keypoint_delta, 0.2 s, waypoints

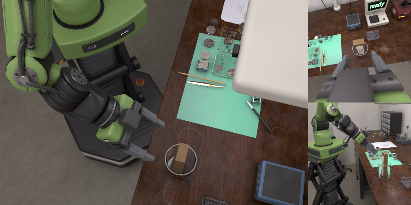R -26 647 202, 67 71 -21, -29 -1 -96, 70. Camera 840, -3 91 41, 100 3 0

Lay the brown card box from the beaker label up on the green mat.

R501501500
